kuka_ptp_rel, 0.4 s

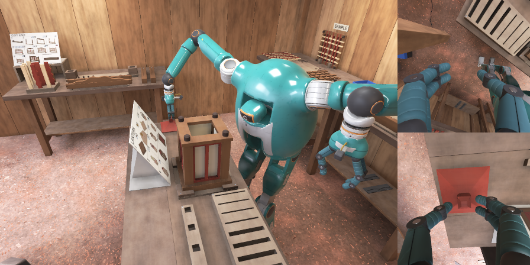R joints 76 125 -108 115 101 -45 -61, 215 -573 49, 0 0 -100, 51 86 0, 42, tips 0 -30 145, 12 29 147, -12 30 146. L joints 128 113 -99 113 -71 97 -63, 351 441 291, -1 0 -100, 1 -100 0, 49, tips 0 34 145, 12 -33 146, -12 -32 146. Torso joints 456. Base. Camera 989 567 766, -56 -63 -53, -75 67 -1

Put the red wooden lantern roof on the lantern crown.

R: PTP_REL {A1 -1.49, A2 -2.89, A3 -1.88, A4 -1.04, A5 -1.14, A6 3.79, A7 1.35}
R: GRIP(9.1)
R: SET_thumb({thumb_x 0.0, thumb_y 7.6, thumb_z -1.9})
R: SET_index({index_x 0.0, index_y -6.1, index_z -0.9})
R: SET_middle({middle_x 0.0, middle_y -5.7, middle_z -0.9})
